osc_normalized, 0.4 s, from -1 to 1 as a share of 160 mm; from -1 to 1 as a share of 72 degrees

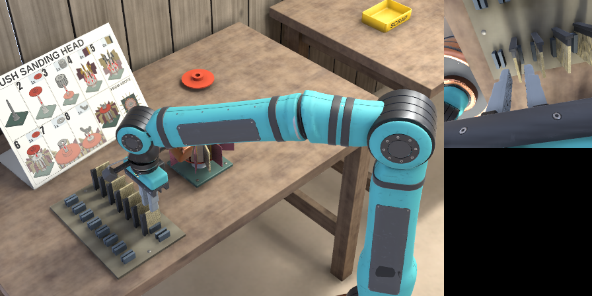R 498 338 899, 0 -1 -100, 100 9 0, 18. Camera -521 830 2025, 62 -43 -65, -59 -81 -3

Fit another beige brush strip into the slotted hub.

[-0.002, -0.004, -0.180, 0.006, -0.001, -0.007, 0.66]
